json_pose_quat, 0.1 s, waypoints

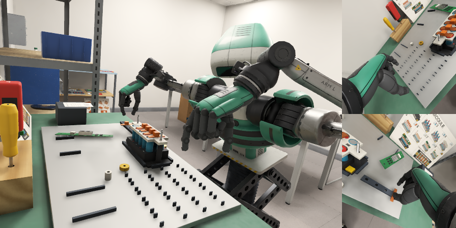R 484 -238 85, -1 0 -100, 100 1 -1, 13, tips 15 27 124, 15 67 126, 7 43 74, -10 40 66, -21 40 59. L 511 270 148, 1 1 -100, -94 34 0, 53, tips 16 -1 125, 15 -93 125, 6 -43 74, -10 -41 66, -22 -39 59. Base. Camera 821 586 313, -54 -81 -24, -84 52 13
{"right": {"position": [0.484, -0.238, 0.085], "rotation": [0.006, -0.704, -0.710, 0.003], "gripper": 0.013, "thumb": [0.015, 0.027, 0.124], "index": [0.015, 0.067, 0.126], "middle": [0.007, 0.043, 0.074], "ring": [-0.010, 0.040, 0.066], "little": [-0.021, 0.040, 0.059]}, "left": {"position": [0.511, 0.270, 0.148], "rotation": [0.005, -0.574, 0.819, 0.001], "gripper": 0.053, "thumb": [0.016, -0.001, 0.125], "index": [0.015, -0.093, 0.125], "middle": [0.006, -0.043, 0.074], "ring": [-0.010, -0.041, 0.066], "little": [-0.022, -0.039, 0.059]}, "base": [0.000, 0.000, 0.000]}

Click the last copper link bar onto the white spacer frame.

{"right": {"position": [0.481, -0.260, 0.061], "rotation": [0.006, -0.704, -0.710, 0.005], "thumb": [0.016, 0.026, 0.124], "index": [0.015, 0.066, 0.125], "middle": [0.007, 0.043, 0.073], "ring": [-0.010, 0.040, 0.065], "little": [-0.021, 0.039, 0.060]}, "left": {"position": [0.511, 0.270, 0.147], "rotation": [0.005, -0.576, 0.817, 0.001], "thumb": [0.016, -0.001, 0.124], "index": [0.015, -0.094, 0.125], "middle": [0.006, -0.043, 0.075], "little": [-0.021, -0.039, 0.059]}}
